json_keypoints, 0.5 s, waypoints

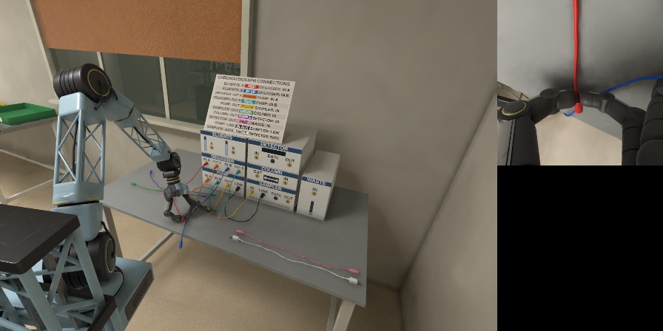R 536 -65 12, -26 -28 -92, 59 -80 8, 3, tips 0 -16 157, 30 117 163, 0 10 159, -30 120 161. Base. Camera -340 -492 774, 88 13 -45, 16 -99 4
{"arm": {"points": [566.7, -31.3, 122.9, 529.1, -55.9, 11.0, 542.8, -74.4, 12.9], "thumb": [0.0, -16.2, 157.4], "index": [30.3, 117.4, 163.3], "middle": [0.0, 10.1, 159.1], "ring": [-30.3, 119.7, 161.3]}, "base": [0.0, 0.0, 0.000]}

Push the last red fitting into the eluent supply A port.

{"arm": {"points": [567.0, -30.8, 158.0, 530.2, -56.9, 46.4, 542.0, -73.0, 48.0], "thumb": [0.0, -8.2, 153.4], "index": [30.3, 108.4, 169.6], "middle": [0.0, -2.1, 153.3], "ring": [-30.3, 104.6, 171.6]}}
